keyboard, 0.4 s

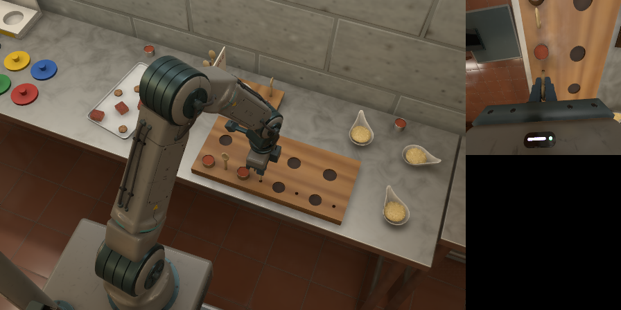R 60 1180 699, 1 100 0, 38 -1 93, 7. Base. Camera 1279, -1 85 53, 100 1 0

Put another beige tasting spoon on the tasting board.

> f7 x1
